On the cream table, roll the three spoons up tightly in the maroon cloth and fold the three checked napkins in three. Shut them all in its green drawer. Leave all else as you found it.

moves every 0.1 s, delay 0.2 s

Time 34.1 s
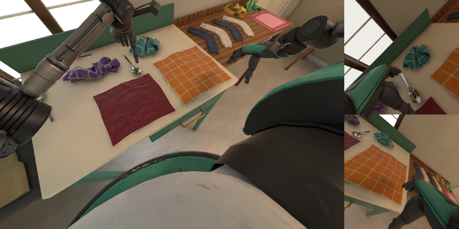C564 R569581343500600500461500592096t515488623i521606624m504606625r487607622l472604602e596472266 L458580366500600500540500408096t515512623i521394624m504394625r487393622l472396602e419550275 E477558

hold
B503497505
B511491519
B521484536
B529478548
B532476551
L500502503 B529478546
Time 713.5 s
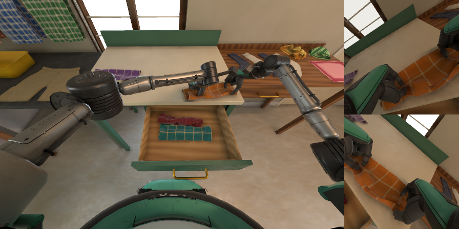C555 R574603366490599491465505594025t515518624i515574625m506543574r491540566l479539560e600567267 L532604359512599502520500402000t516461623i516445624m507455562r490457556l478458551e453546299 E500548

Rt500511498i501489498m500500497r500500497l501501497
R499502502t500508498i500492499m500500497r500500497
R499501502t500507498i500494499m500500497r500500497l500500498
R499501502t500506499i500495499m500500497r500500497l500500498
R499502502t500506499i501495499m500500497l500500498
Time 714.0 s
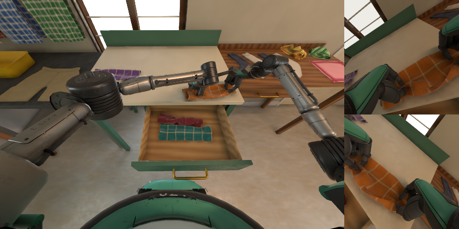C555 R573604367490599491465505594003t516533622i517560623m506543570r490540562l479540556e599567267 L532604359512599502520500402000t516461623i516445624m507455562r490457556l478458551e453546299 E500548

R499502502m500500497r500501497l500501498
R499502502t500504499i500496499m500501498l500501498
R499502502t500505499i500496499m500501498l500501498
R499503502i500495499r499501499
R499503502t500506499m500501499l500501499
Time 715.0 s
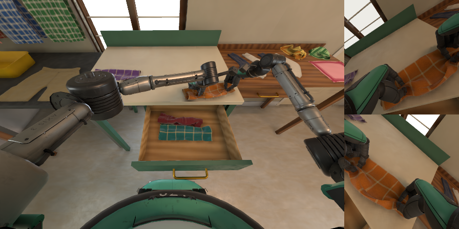C555 R573604369490599491465505593000t516539622i517553623m506545563r490542556l478542551e598567270 L532603359512599503520500402000t516461623i516445624m507455562r490457556l478458551e453546299 E500548

Ri501493498
hold
Rt500508497
Rt500509497
Ri501493497
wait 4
R500503500
R500502500 L500499500
R500499500 L500497501
R500496500 L500493501
R500491500 L500490501
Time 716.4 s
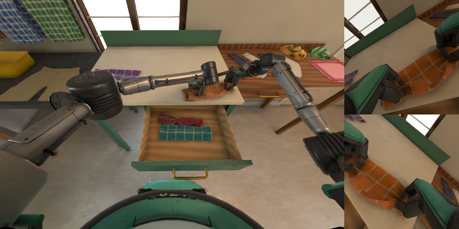C555 R572604370490599491465505593000t516539623i517553623m506545563r490543556l478542551e597567270 L532603359512599502520500402000t516461623i516445624m507455562r490457556l478458551e453546299 E500548

R500487500 L500488501
R500486500 L500487501
R500487500 L500487500
R500487500 L500488500e498492502
R500488500 L499490501500501500500e498492502
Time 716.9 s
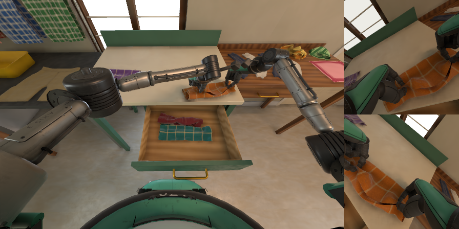C555 R572599369490599491465505593000t516539623i517553623m506545563r490543556l478542551e598566271 L532598360512599503520500402000t516461623i516446624m507455562r490457556l478458551e452544300 E500548

R500489500 L499490501
R500491500 L500492500
hold
L500499500
hold
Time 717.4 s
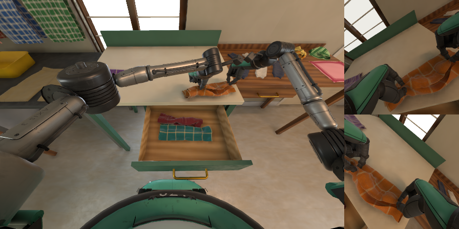C555 R572594370490599491465505593000t516539623i517553623m506545563r490543556l478542551e598564272 L532593360512599502519500402000t516461623i516445624m507455562r490457556l478458551e452541300 E500548

hold
L500502500
R500499499 L500504499500499500500
L500505499t500495498i501505498m500500502r500501502l500500501
L500503499t500502501i500498501m499501507r500502505l501502505
L499502500t499513502i498487502m499500507r500504507
R500500500 L498500500t499509502i498491502m499501509r500502507l501502506
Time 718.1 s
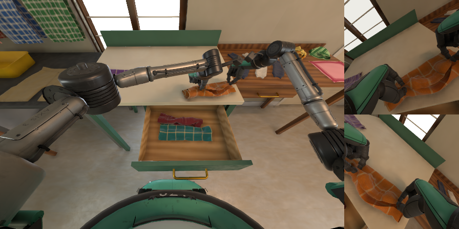C555 R572594369490599491465505593000t516539623i517553623m506545563r490543556l478542551e598564272 L532595360512599502520500402000t516461623i516445624m507455563r490457556l478458551e452542300 E500548

L496498500t500511501i499489501
L494496499t500502500i500499500m500501504r500499503
L491494499t500506500i500495500r500500502l500500502
L490493499t500508500i500492500
L489494499t500508500
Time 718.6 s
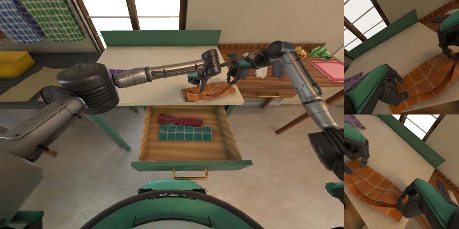C555 R573594369490599491465505593000t516539623i517553623m506545563r490543556l478542551e598564272 L530595360512599503520500402012t515472625i515434626m506457574r490460565l479461558e450542300 E500548

L490495498
L490496499
L491496499
L491497500
L492497500
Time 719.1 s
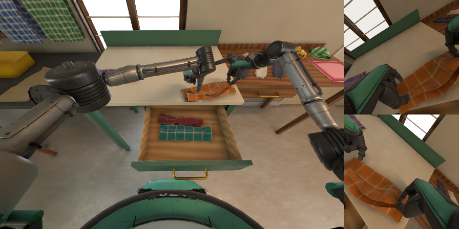C555 R573594369490599491465505593000t516539623i517553623m506545563r490543556l478542551e598564272 L525592359512599503520500402024t515480625i515426626m506457574r490460566l479461560e445542301 E500548

L493498499
L494499499
hold
L498499500
hold
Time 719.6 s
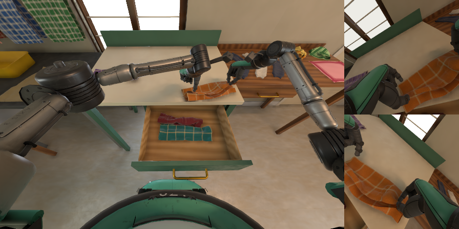C555 R573594369490599491465505593000t516539623i517553623m506545563r490543556l478542551e598564272 L521591359512599503520500402024t515480625i515426626m506457574r490460566l479461560e441541301 E500548

hold
L499500497i500501500
L499501495t500499500
L498502493e495498500
L498503493
L498503494
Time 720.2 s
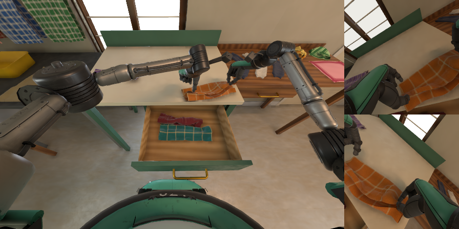C555 R573594369490599491465505593000t516539623i517553623m506545563r490543556l478542551e598564272 L521591358512599503520500402024t515480625i515426626m506457574r490460566l479461560e440542301 E500548

L498504496
L498506497
L499507498
L499508499
L499506500
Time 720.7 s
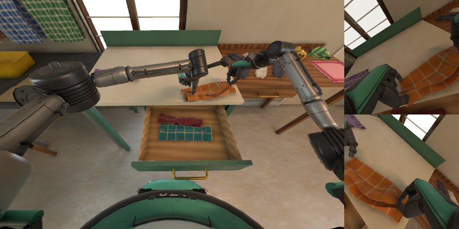C555 R573594369490599491465505593000t516539623i517553623m506545563r490543556l478542551e598564272 L520593356512599503520500402023t515479625i515427626m506457574r490460566l479461560e438542301 E500548

L499504500
hold
hold
hold
Lt500497500i500502500
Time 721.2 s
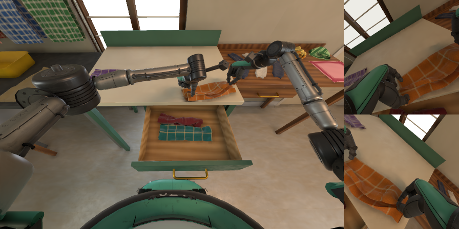C555 R573594369490599491465505593000t516539623i517553623m506545563r490543556l478542551e598564272 L519596356512599502520500402023t515479625i515427626m506457574r490460566l479461560e438543301 E500548

L500499501t500493499i500507499m500500498r500500498l500500498
Lt500496500i500504500m500499500r500499500l501500500
L500499501t500495499i500505499m500500499r500500499l500500499
L500500501t500500501i500501500m500500501r500500501l500500501
L500500502t500499500i500502500
Lt500494499i500506499m500500499r500500499l500500499
L499500501t500496500i500503500m500500501r500500501l501500500
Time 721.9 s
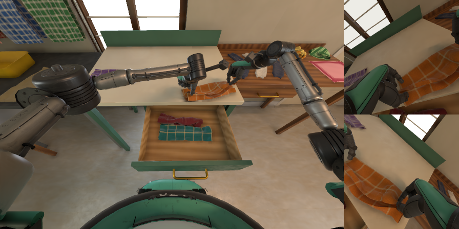C555 R573594369490599491465505593000t516539623i517553623m506545563r490543556l478542551e598564272 L519596356512599502520500402014t515473624i516432625m506457573r490460565l478461559e438543301 E500548

L499500501t500496500i500503500r500500501
L499501502t500498501i500502501r500500501
Lt500497500
L500502501t500496500i500504500
L500502501t500498499i500502499
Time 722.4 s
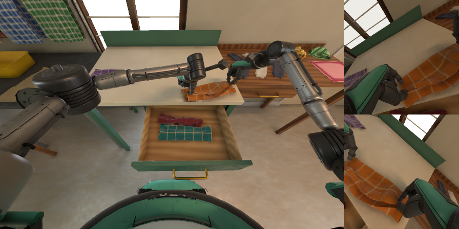C555 R573594369490599491465505593000t516539623i517553623m506545563r490543556l478542551e598564272 L519596357512599502520500402007t515469624i516436625m506457574r490460566l479461559e438543301 E500548

L499502501t500494498i500506498m500500498r500500498l500500499
L499501501t499497500i500504500m500499500r500500499l499500500
L499501501i500502501l500500501
L500501502t500499501i500501501m500500501r500500501l500500501
Lt500497500i500504500
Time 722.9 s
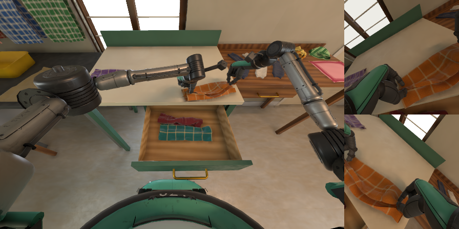C555 R573594369490599491465505593000t516539623i517553623m506545563r490543556l478542551e598564272 L519597358512599502520500402000t515463623i516442624m506457573r490460565l479461559e438544301 E500548

Lt500496500i500505500
L500500500t500496500i501505500
Lt500496500i501505499
Lt500495500i501506499
Lt500494500
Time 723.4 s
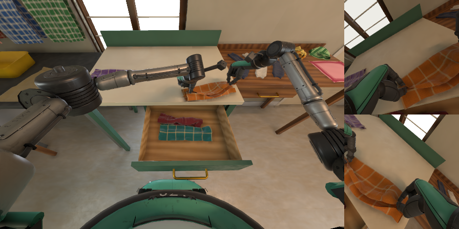C555 R573594369490599491465505593000t516539623i517553623m506545563r490543556l478542551e598564272 L519597358512599502520500402000t515461625i516446626m506457574r490460566l479461560e439544300 E500548

Lt500493499i501506498
Li501506498
Lt501488496i502513496m500500498r500500498l500500498
Lt501483493i503519493m500500497r500500497l501500497
Lt502481491i504522491m500500497
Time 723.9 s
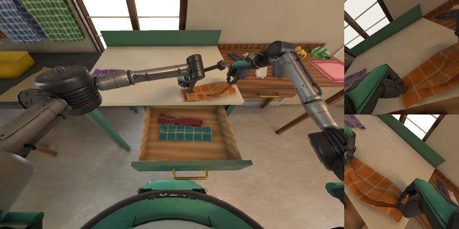C555 R573594369490599491465505593000t516539623i517553623m506545563r490543556l478542551e598564272 L519597358512599502520500402000t515459626i516446626m506457574r490460566l479461560e439544300 E500548

Lt502480492m500500497r500500497l501499497
Lm500500497r500500497
Lm500500497l500500498
Lm500500497r500500497l500500498
R500499500 L500499500m500500497l500500498
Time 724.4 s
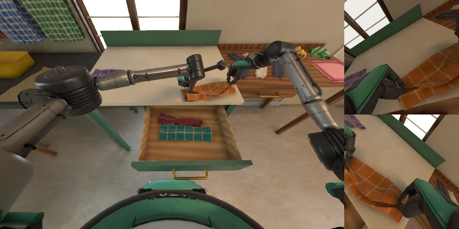C555 R573594369490599491465505593000t516539623i517553623m506545563r490543556l478542551e598564272 L519597358512599502520500402000t513459625i516447626m506456570r490460562l479460556e439544300 E500548

R500494500502501500500 L499493501501501500500m500500497r500499497l500499498
R500487501503502501500 L498484503502502500500m500500497l500499498
R500481501504503501500 L497477504503502500500m500500497l500499498
R500478501505503502500 L496474505503503501500m500499498r499499499e494486502
R499476500505504502500 L494473504504503501500r499499499l500499499e492485502
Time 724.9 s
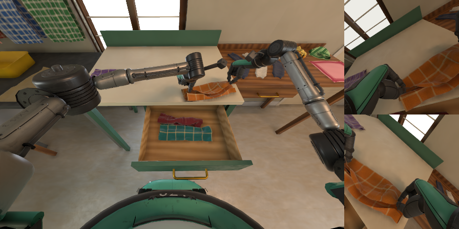C555 R573592370490599493466503594000t516539623i517553623m506545563r490543556l478542551e599564271 L519595359512599504519501402000t513459625i516447626m506456565r490459558l479460553e438543301 E500548

R498475499505504502500 L493471503504503501500m500499499e489485501
R495472498506504502500 L490469502504503501500r500499499
R492470497507505502500 L487467501505504501500
R487469495507505501500 L483466499506504501500r500498499
R483469493507505501500 L481466498507504502500
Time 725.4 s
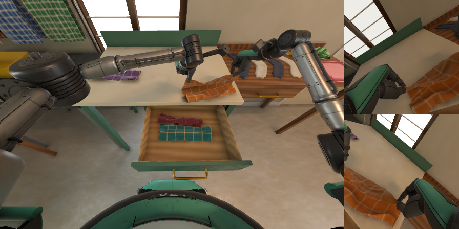C555 R571580370487599503472494596000t516539623i517553623m506545563r490543556l478542551e601563269 L516581361511599510514508401000t513459625i516447626m506455563r490458557l478458551e433536301 E500548

R480469492507505500500 L479468498506504502500
R478472491506506500500 L477472499505504502500e474486494
R476475491505506501500 L475475499504505501500
R475479490504505501500 L474478498504505501500
R475482489504505500500 L473481497503505500500
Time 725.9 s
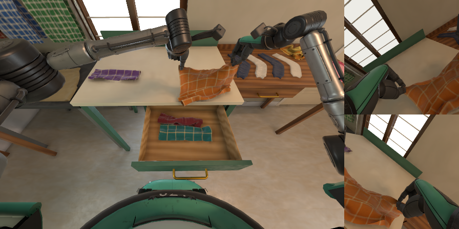C555 R563564367487598516482482597000t516539623i517553623m506545563r490543556l478542551e603562268 L506565361509598519506519402000t513459625i516447626m506455563r490457556l478458551e422530300 E500548

R474483488503505500500 L473484496503505500500
R474485488502505501500 L474486496502504500500
R475487488502504501500 L475488496502504500500
R478490489501504500500 L477491497501504500500e476496486
R480493491501504500500 L479493497501503500500
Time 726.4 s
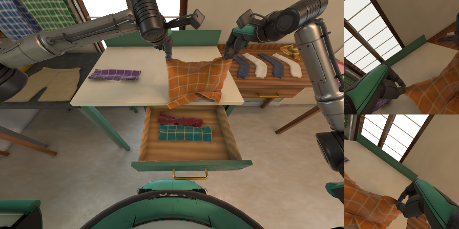C555 R550555362488596523491476597000t516539623i517553623m506545563r490543556l478542551e600562271 L492555360511596524498525403000t513459625i516447626m506455563r490457556l478458551e407527294 E500548

R487496494 L487496498501502500500
L495498499
hold
hold
hold
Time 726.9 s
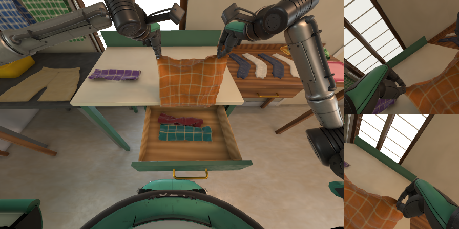C555 R542552358489596526496474596000t516539623i517553623m506545563r490543556l478542551e597563274 L484552359512596526494527404000t513459625i516447626m506455563r490457556l478458551e399526289 E500548

R500499500
hold
hold
hold
hold
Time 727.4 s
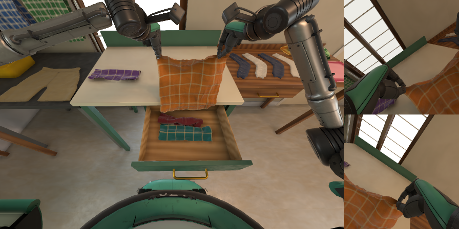C555 R542552358488596525496474596000t516539623i517553623m506545563r490543556l478542551e597563274 L484552359512596526494526404000t513459625i516447626m506455563r490457556l478458551e399526289 E500548

hold
hold
hold
hold
hold
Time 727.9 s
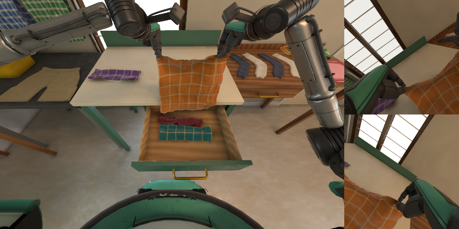C555 R542552358488596525496474596000t516539623i517553623m506545563r490543556l478542551e597563274 L484552359512596526494526404000t513459625i516447626m506455563r490457556l478458551e399526289 E500548

hold
hold
hold
hold
hold
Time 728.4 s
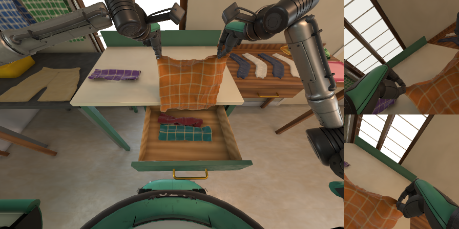C555 R542552358488596525496474596000t516539623i517553623m506545563r490543556l478542551e597563274 L484552359512596526494526404000t513459625i516447626m506455563r490457556l478458551e399526289 E500548

hold
hold
hold
hold
hold
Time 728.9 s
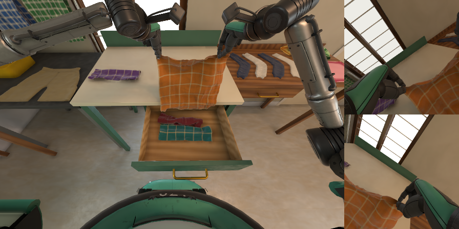C555 R542552358488596525496474596000t516539623i517553623m506545563r490543556l478542551e597563274 L484552359512596526494526404000t513459625i516447626m506455563r490457556l478458551e399526289 E500548

hold
B499501500
B492501500
B478500500
L499498497 B461500500
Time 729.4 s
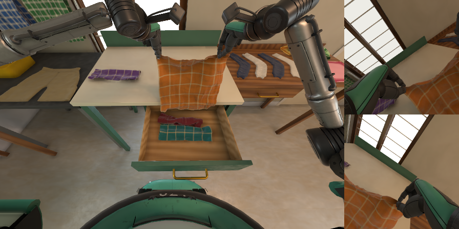C555 R542552358488596525496474596000t516539623i517553623m506545563r490543556l478542551e597563274 L484552359512596526494526404000t513459625i516447626m506455563r490457556l478458551e399526289 E500548

B448500500
B441500500
B440500500
B444500500
B454500500
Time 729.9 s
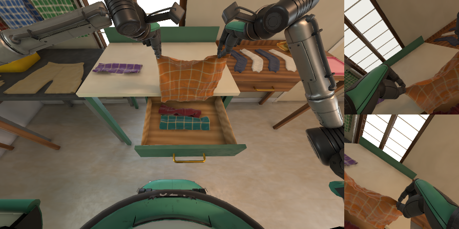C555 R542552359488596525496474596000t516539623i517553623m506545563r490543556l478542551e597563274 L484552359512596526494526404000t513459625i516447626m506455563r490457556l478458551e399526289 E500548

B468500500
B485500500
hold
hold
hold
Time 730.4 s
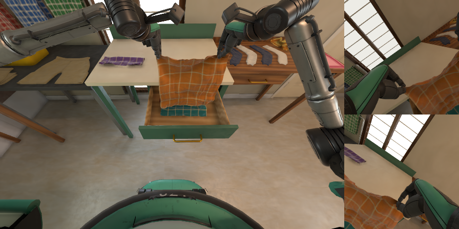C554 R542551359488596526496473596000t516539623i517553623m506545563r490543556l478542551e597563276 L484551359512596526494527404000t513459625i516447626m506455563r490457556l478458551e399527291 E500548

hold
hold
hold
hold
hold
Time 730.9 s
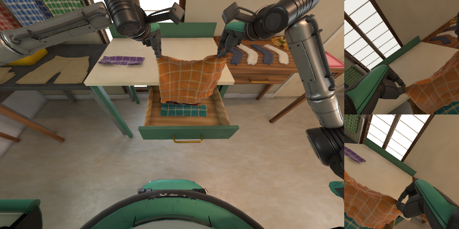C555 R542552359488596526496474596000t516539623i517553623m506545563r490543556l478542551e597563274 L484552359512596526494527404000t513459625i516447626m506455563r490457556l478458551e399526289 E500548

hold
hold
hold
hold
R500500494499500500500 L499500494499500500500
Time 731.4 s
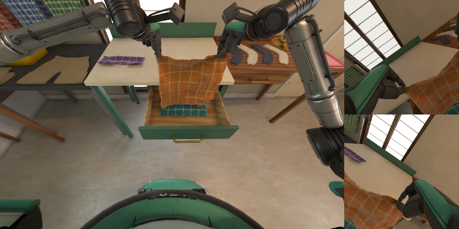C555 R542552358488596525496474596000t516539623i517553623m506545563r490543556l478542551e597563274 L484552359512596526494526404000t513459625i516447626m506455563r490457556l478458551e399526289 E500548

R500500487498500500500 L499500487498500500500
R500501481498500500500 L499501481497500500500
R500501479497500500500 L499501479497500500500
R500502477496500500500 L498503478496500500500
R499503476496500500500 L498504477496500501500
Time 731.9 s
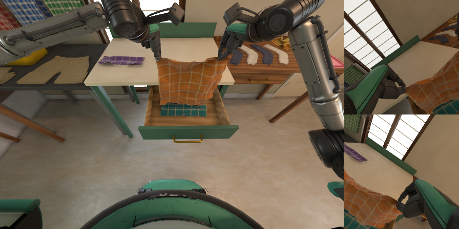C555 R542552354488596524496476597000t516539623i517553623m506545563r490543556l478542551e598563272 L484552354512596523494524403000t513459625i516447626m506455563r490457556l478458551e397526288 E500548

R499505476496500500500 L498505476496500501500
R500507477495500500500 L499506476495500500500
R500509478495500499500 L499509477495500500500e496498496
R500511479495500499500 L499511479495500501500
R500513481496500500500 L498513482495500501500
